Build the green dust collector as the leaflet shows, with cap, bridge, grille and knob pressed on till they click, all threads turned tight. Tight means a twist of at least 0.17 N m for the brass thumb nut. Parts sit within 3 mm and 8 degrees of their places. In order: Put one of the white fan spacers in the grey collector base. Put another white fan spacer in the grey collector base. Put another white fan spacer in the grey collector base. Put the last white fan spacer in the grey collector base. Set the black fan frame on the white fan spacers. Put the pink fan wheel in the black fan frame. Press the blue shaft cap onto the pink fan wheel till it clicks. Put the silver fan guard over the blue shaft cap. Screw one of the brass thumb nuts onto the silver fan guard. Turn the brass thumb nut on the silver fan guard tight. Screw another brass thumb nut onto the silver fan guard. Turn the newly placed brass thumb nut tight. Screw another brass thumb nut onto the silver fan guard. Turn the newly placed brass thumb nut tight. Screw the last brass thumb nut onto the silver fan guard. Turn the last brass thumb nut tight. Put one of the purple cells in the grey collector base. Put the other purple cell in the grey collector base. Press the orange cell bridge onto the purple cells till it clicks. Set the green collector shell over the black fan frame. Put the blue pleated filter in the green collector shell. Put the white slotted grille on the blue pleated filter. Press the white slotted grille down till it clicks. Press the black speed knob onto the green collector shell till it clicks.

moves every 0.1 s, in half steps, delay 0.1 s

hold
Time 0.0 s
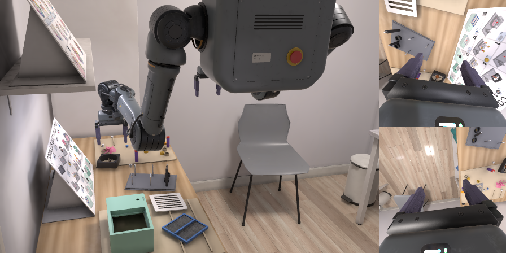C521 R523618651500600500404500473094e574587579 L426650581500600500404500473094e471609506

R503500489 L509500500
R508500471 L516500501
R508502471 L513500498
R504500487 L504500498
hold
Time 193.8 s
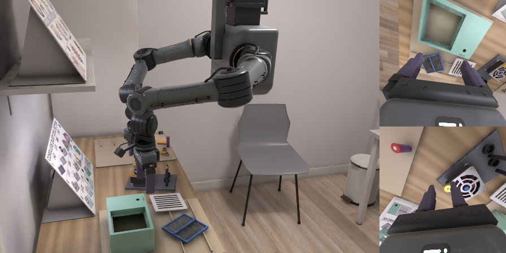C521 R443685623500600499587500450038e447586690 L468657512500600500459500591094e533565488

R501504564500464500500e501482551
R501506564500464500500
R501506564500464500500
R501504564500464500500e513498556
R500504565502464499500
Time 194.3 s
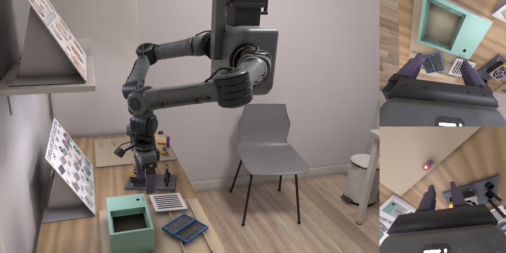C521 R443686641500600499599500483038e448582706 L468657512500600500458500591094e533565488

R501506564502464499500
R500506563500464500500
R500504563500464500500
R501504564500464500500
R500504563500464500500
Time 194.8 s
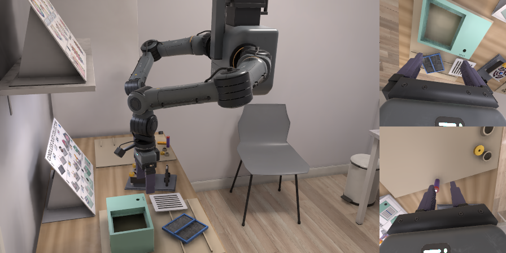C521 R444687658501600500598499518038e453580721 L468657512500600500459500591094e533565488

R501506564500464500500
R500506563500464500500
R501506564500464500500e524482544
R500504563500464500500
R501504564500464500500
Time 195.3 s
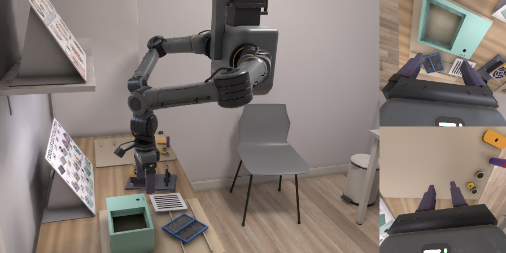C521 R444689676501600499586500550038e460577735 L468657512500600500459500591094e533565488

R501506564500464500500
R501506564500464500500
R500504563500464500500
R501504564501464502500
R501504564501464502500e541498540
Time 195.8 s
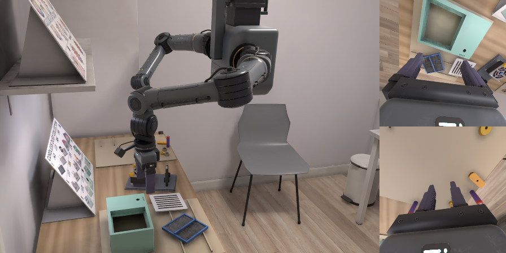C521 R444690694501600500564500577038e469574746 L468657512500600500458500591094e533565488

R501504564500464500500e541500537
R501506564500464500500
R500506563500464500500
R501506564500464500500
R500504563500464500500
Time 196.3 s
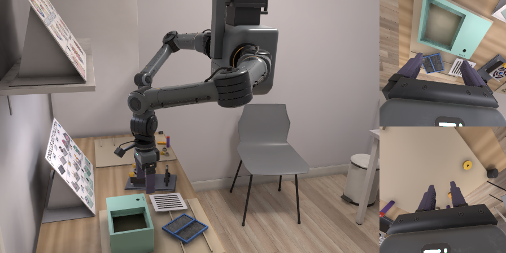C521 R445692713501600500531500595038e481573757 L468657512500600500459500591094e533565488

R500506563500464500500
R500510561500464500500e532506519
R500520549500470500500
R501530533500480500500
R498526514501490502500
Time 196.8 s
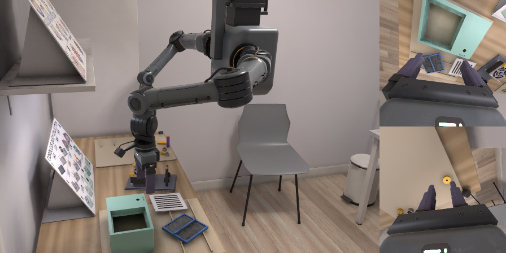C521 R445695729501600500500500600038e487574760 L468658512500600500459500591094e533565488

R500518504
R500510500500500500500
R500506500
hold
hold
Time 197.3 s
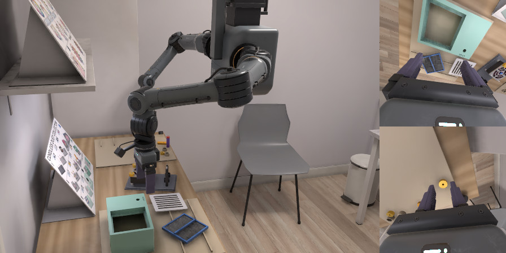C521 R445699730501600500497500600038e486575760 L468657512500600500458500591094e533565488

hold
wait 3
R500512500
R501524502
R503528501
R500526500
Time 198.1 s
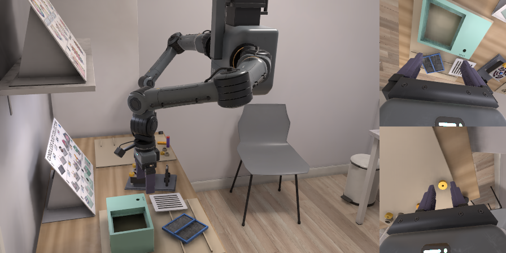C521 R445703730501600500498500600038e484577758 L468657512500600500458500591094e533565488

R500520500
R500510500
hold
hold
R499500498501500502462
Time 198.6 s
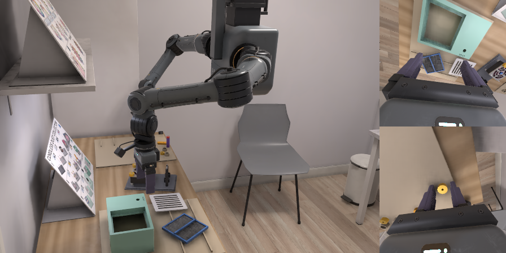C521 R445706730501600500497500600038e483578757 L468657512500600500459500591094e533565488

hold
hold
hold
hold
hold
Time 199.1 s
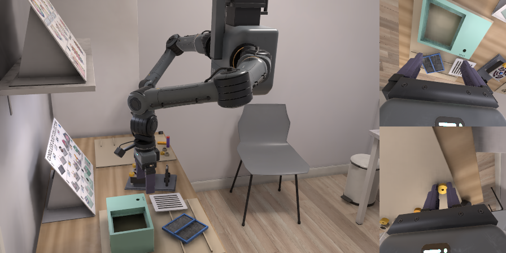C521 R445706730500600501497499600022e483578757 L468657512500600500459500591094e533565488

hold
hold
R502484490500494500500
R504470478500488500500
R508472453499480498500
R511482429499470498500
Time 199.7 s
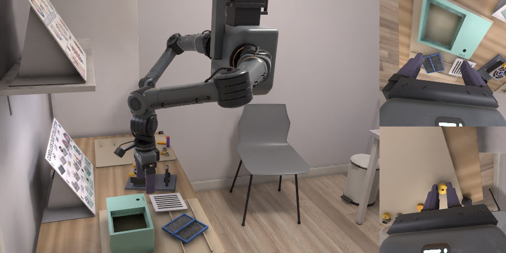C521 R446702725500600500489500599022e483577758 L468657512500600500459500591094e533565488

R512486418500464500500
R514486417500464500500
R512486418500464500500e462502470
R514486417500464500500e458500465
R514486417500466500500
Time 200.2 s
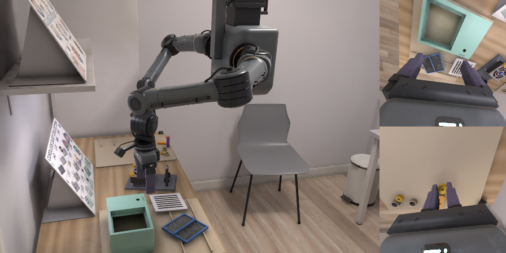C521 R449698704500600500459499591022e476578752 L468657512500600500459500591094e533565488

R516488420499466498500
R513486419499464498500
R512486418500464500500
R511486416500466500500
R514488417500464500500e454502436
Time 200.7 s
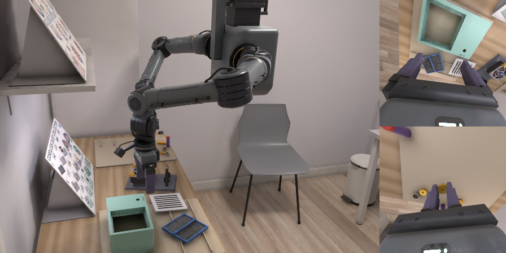C521 R453694681500600500431500572022e465579741 L468657512500600500459500591094e533565488

R513486419500464500500e457500432
R513486419500464500500e460500431
R514486417500466500500
R515486418500466500500
R515486418499464498500
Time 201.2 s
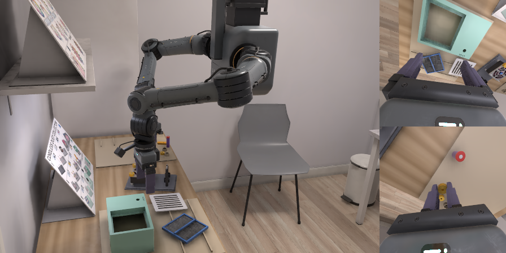C521 R456691658500600500411499545022e453580722 L468657512500600500459500591094e533565488

R512486418499464498500
R512488418500464500500
R514486417500466500500
R515486418500466500500
R513486419500464500500e491490417
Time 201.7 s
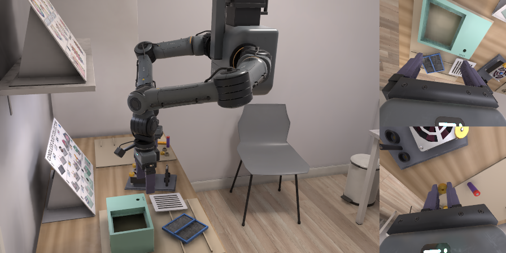C521 R460687636500600500401500512022e447580700 L468657512500600500458500591094e533565488

R512486418498464501500e496488417
R511490420498466501500
R511504438500474500500
R509516460500482500500
R503518480
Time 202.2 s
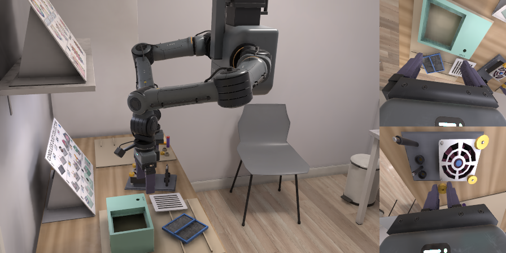C521 R463686615500600500402500481022e447580676 L468657512500600500458500591094e533565488

R500514496
R498508501
R500504500
hold
hold
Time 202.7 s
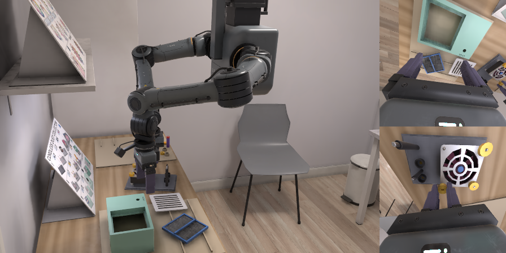C521 R463689614500600500402500481022e447581675 L468657512500600500459500591094e533565488

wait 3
R498504501
R499508503502500499500
R499510503
R500508500
R500508500
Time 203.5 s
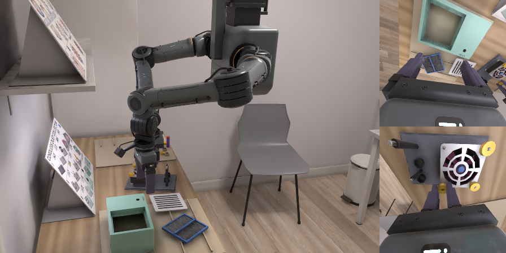C521 R463690615500600501402500481022e447582675 L468657512500600500458500591094e533565488

R500508500
hold
hold
hold
R500506500
R500512500
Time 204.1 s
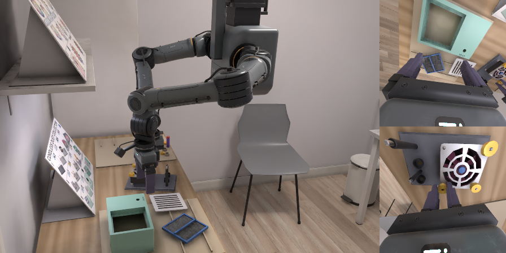C521 R463692615500600501402500481022e447583675 L468657512500600500458500591094e533565488

R500510500
R500506500
hold
hold
R500500500
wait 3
R500502500500546500506
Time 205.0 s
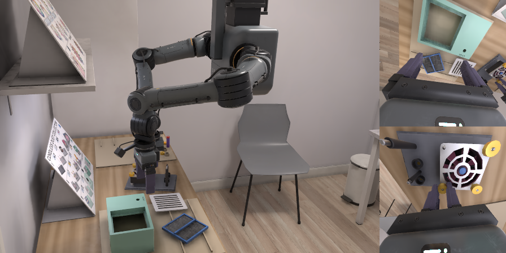C521 R463693615500600501402500481022e448584675 L468657512500600500459500591094e533565488

R500504500500592500500
R500504500500608500500
R500504500500610500500
R500504500500610500500
R500504500500610500500
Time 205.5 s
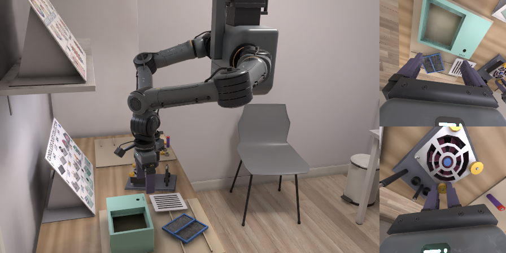C521 R463693615501600500421500561022e449593680 L468657512500600500459500591094e533565488

R500504500500612500500
R500504500500612500500e505514504
R500504500500610500500e502502499
R498504501502610499500e501500497
R498504501502612499500e502504499
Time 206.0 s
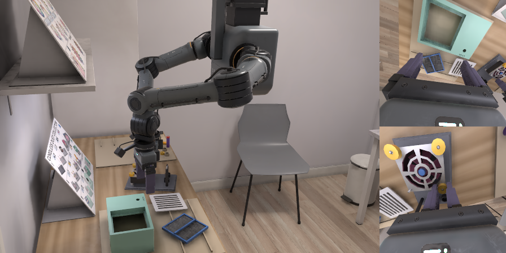C521 R463693615501600500503500600022e451596681 L468657512500600500458500591094e533565488

R498504501500612500500e500502500
R498504501501610502500e501504502
R498504501503610501500e501502497
R499504503500610500500e502502499
R499504503500612500500e500500500
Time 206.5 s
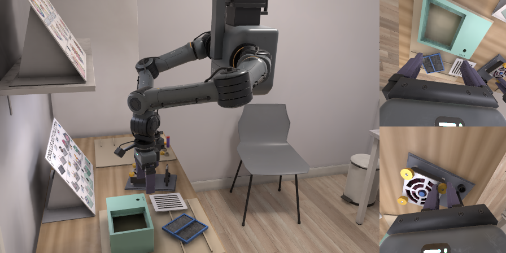C521 R463693614500600500592500538022e451597682 L468657512500600500458500591094e533565488

R499504503502612499500e502504499
R499504503502610499500e501502497
R501504502500610500500e501502497
R501504502500606500510
R501504502500582500508
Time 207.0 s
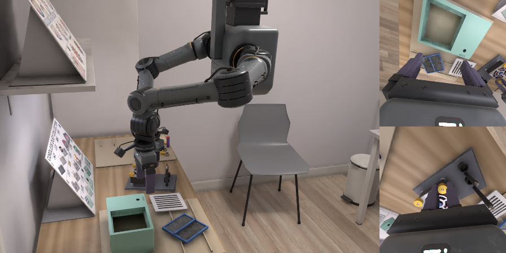C521 R463693614500600500585500448022e451597681 L468657512500600500458500591094e533565488

R501504502500552500500
R500502500500526500500
hold
R500500500500502500500
hold
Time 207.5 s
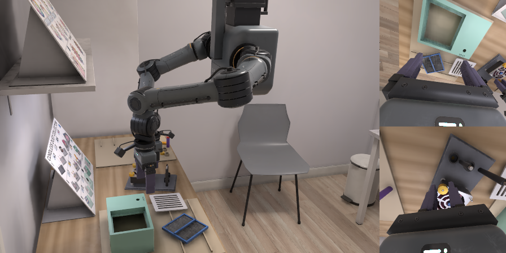C521 R463694615500600500555500416030e452600683 L468657512500600500459500591094e533565488

hold
hold
R499500498500454500500
R499500498500406500500e489472488
R500500500500390500500
R500498500500390500500
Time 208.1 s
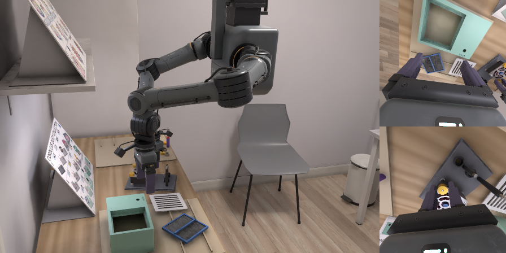C521 R463694615500600500580500440030e451598681 L468657512500600500458500591094e533565488

R500500500500392500500e490468485
R500500500500392500500
R500500500500390500500
R502500499500390500500
R500500500500392500500e493464481
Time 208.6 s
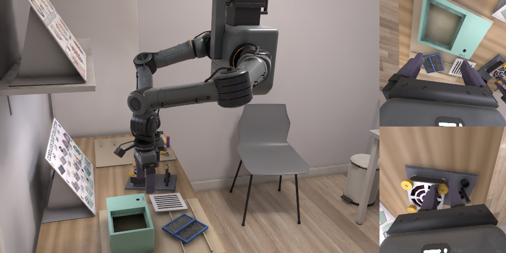C521 R463694615500600500588500548030e448588677 L468657512500600500459500591094e533565488

R500500500500392500500
R500498500500390500500
R500500500499390498500e497464477
R500500500499390498500
R500498500500390500500e500482487
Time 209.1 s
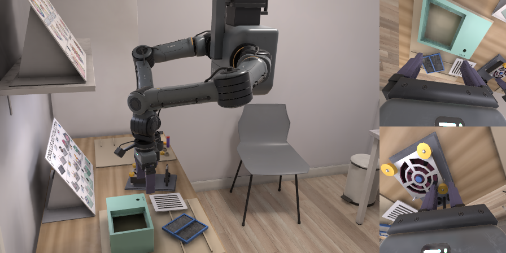C521 R463694615501600500513500599030e447580672 L468657512500600500459500591094e533565488

R500500500500392500500e500492496
R500500500500392500500e501500497
R500500500498390501500e500506504
R500500500500390500500e500500500
R501500502500390500500e500494496
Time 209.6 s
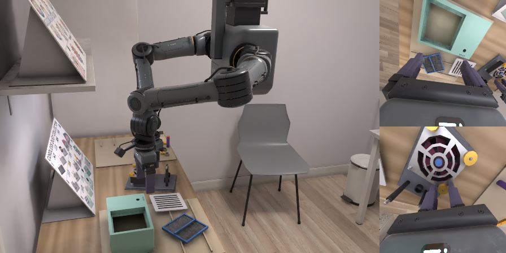C521 R463694614500600500421500561030e447578670 L468657512500600500459500591094e533565488

R499500498500392500500e500500500
R500500500500392500500e499500503
R501500502499390498500e499500503
R500500500499390498500e499498503
R500500500500390500500e501498497
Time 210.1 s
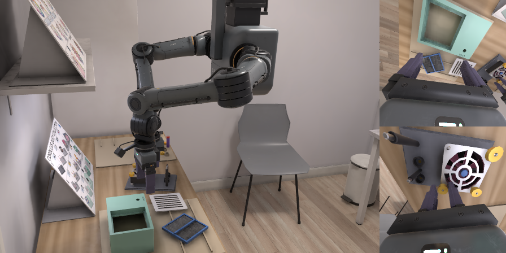C521 R463694615500600500407500462030e447577669 L468657512500600500459500591094e533565488

R500500500500390500500
R500500500500392500500
R497500499498392501500
R500500500500398500489
R500500500500434500500
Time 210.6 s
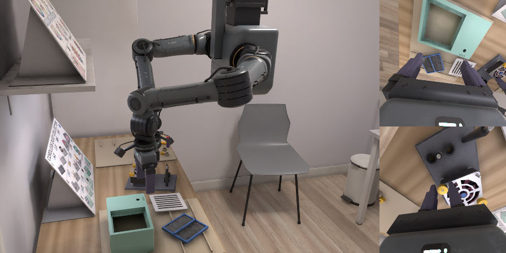C521 R463694615500600500486500401030e448572665 L468657512500600500459500591094e533565488

R500500500500472500500
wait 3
R500500500500500500494
hold
hold
R500500500500546500500
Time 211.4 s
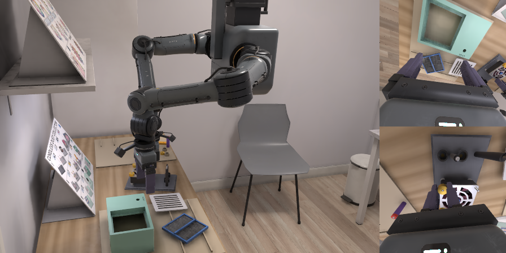C521 R463694615500600500518500402023e448569663 L468657512500600500459500591094e533565488

R500500500500594500500
R500500500500610500500
R500500500500608500500
R500500500500608500500
R500500500500610500500
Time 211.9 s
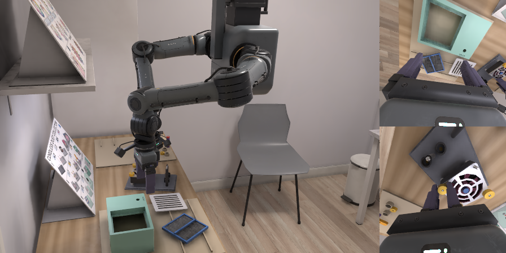C521 R463694615500600500436500423023e447578670 L468657512500600500458500591094e533565488

R500500500500610500500e500528522
R500500500500610500500
R500500500500610500500
R500500500500608500500
R500500500500608500500
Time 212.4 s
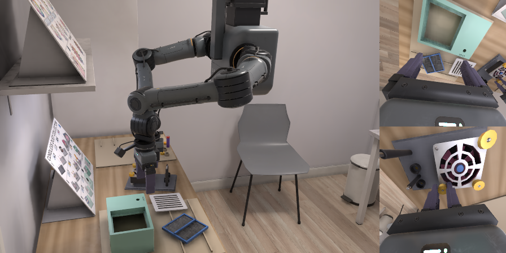C521 R463694615500600501400500507022e448586675 L468657512500600500458500591094e533565488

R500500500500610500500
R500500500500610500500
R500500500500608500500
R500498500500608500500
R500498500500610500500e505516511
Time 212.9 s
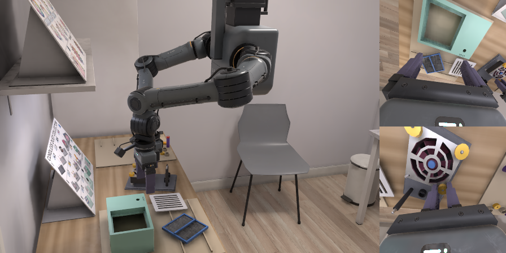C521 R463694615500600500455500589022e450595680 L468657512500600500458500591094e533565488

R500498500500610500500e501502502
R500498500500610500500e500500500
R500498500500610500500e500500500
R500498500500610500500e500500500
R500498500500608500500e499498498
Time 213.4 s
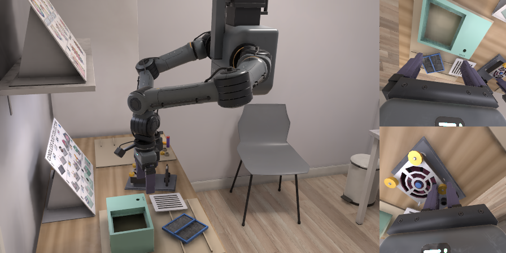C521 R463694615500600500555500583022e451597681 L468657512500600500458500591094e533565488

R500498500500608500500e500500500
R500498500500610500500e499498498
R500498500500610500500e501502502
R500498500500610500500e500500500
R500498500500610500500e498494496
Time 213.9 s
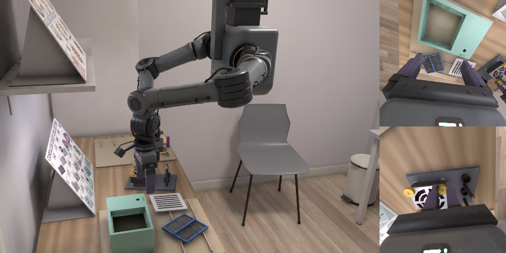C521 R463694615500600500599500484022e451597682 L468657512500600500459500591094e533565488

R500498500500610500500e498496496
R500498500500602500510
R500498500500566500508
R500498500500528500500
hold
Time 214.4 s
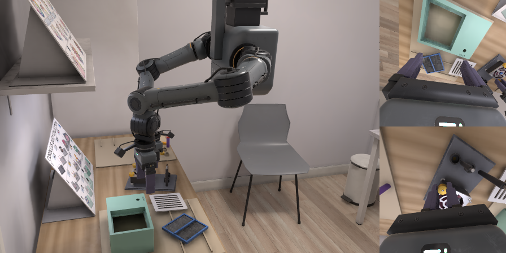C521 R463694615500600500557500418022e452599682 L468657512500600500458500591094e533565488

hold
hold
hold
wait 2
R500500500500454500500
R500500500500408500500e490472489
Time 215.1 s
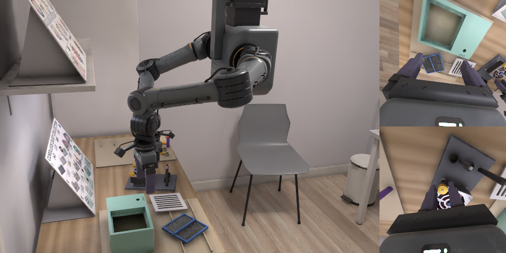C521 R463694615500600500558500419030e452599682 L468657512500600500458500591094e533565488

R500500500500392500500
R500500500500390500500
R500500500500390500500e490468485
R500500500500390500500
R500500500500390500500
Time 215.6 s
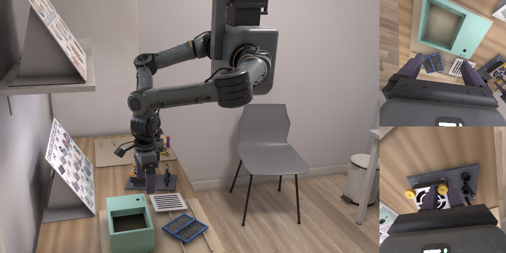C521 R463694615500600500600500508030e449591679 L468658512500600500459500591094e533565488

R500500500500390500500e494466480
R500498500500392500500
R500498500500392500500
R501500502500390500500e496462475
R500500500500390500500
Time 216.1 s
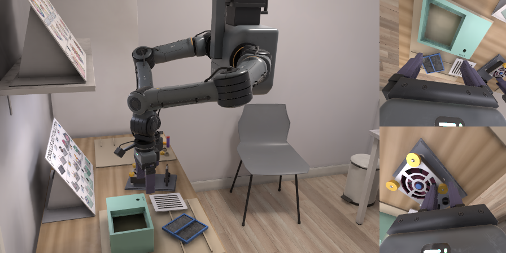C521 R463694615500600500543500590030e448583674 L468657512500600500459500591094e533565488

R499500498500392500500e500478482
R500500500500392500500e500494496
R501500502500390500500e500500500
R500500500500390500500e500500500
R500500500500390500500e501498497
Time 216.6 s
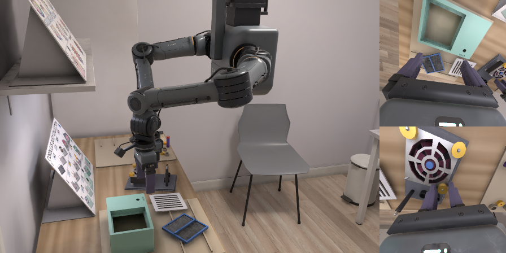C521 R463694615500600500443500582030e447577670 L468657512500600500459500591094e533565488

R500500500500392500500e500500500
R500500500500392500500e500506504
R500500500500390500500e500500500
R500500500500390500500e500498500
R500500500500390500500e499494498
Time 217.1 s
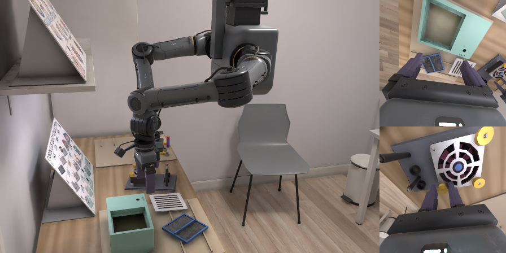C521 R463694615500600500400500492030e447577669 L468657512500600500459500591094e533565488

R501500502499390498500e499494498
R500500500500390500500e500506504
R497498499500392500500
R500500500500392500500
R500500500500390500500
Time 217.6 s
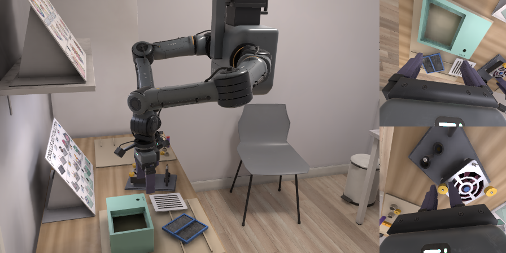C521 R463694615500600500456500410030e447576669 L468657512500600500459500591094e533565488

R502500499500398500489
R500500500500434500500
R498500501500472500500
R500500500
hold
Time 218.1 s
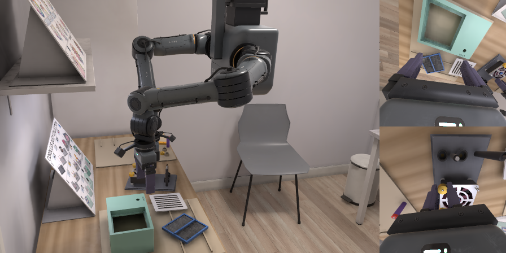C521 R463694615500600500517500402023e448570663 L468657512500600500458500591094e533565488

hold
R500498500500500500493
R500498500500500500504
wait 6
R500496500500546500500
R500496500500592500500
R500496500500608500500
R500496500500610500500
R500496500500610500500
